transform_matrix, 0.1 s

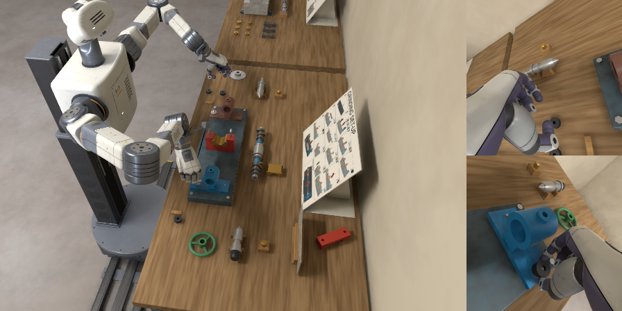R 426 -198 64, 0 0 -100, 52 -86 0, 9, tips 7 30 123, 17 64 125, 7 45 70, -10 42 62, -22 41 56. L 431 342 131, 0 -1 -100, -94 -34 0, 19, tips 17 -23 107, 17 -71 108, 6 -43 75, -10 -40 66, -21 -39 59. Base. Camera 689 -1043 1145, -9 67 -74, 99 14 0
right matrix: 0.856 0.516 0.003 0.426 0.516 -0.856 -0.001 -0.198 0.002 0.002 -1.000 0.064; gripper: 0.009; thumb: 0.007 0.030 0.123; index: 0.017 0.064 0.125; middle: 0.007 0.045 0.070; ring: -0.010 0.042 0.062; little: -0.022 0.041 0.056
left matrix: 0.343 -0.939 -0.003 0.431 -0.939 -0.343 -0.006 0.342 0.005 0.005 -1.000 0.131; gripper: 0.019; thumb: 0.017 -0.023 0.107; index: 0.017 -0.071 0.108; middle: 0.006 -0.043 0.075; ring: -0.010 -0.040 0.066; little: -0.021 -0.039 0.059
base: 0.000 0.000 0.000

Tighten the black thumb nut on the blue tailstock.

right matrix: 0.860 0.511 0.000 0.424 0.511 -0.860 -0.001 -0.198 -0.001 0.000 -1.000 0.065; gripper: 0.016; thumb: 0.016 0.025 0.124; index: 0.014 0.070 0.125; ring: -0.010 0.042 0.061; little: -0.021 0.041 0.056
left matrix: 0.343 -0.939 -0.002 0.430 -0.939 -0.343 -0.007 0.342 0.005 0.004 -1.000 0.131; middle: 0.006 -0.043 0.074; ring: -0.010 -0.040 0.065
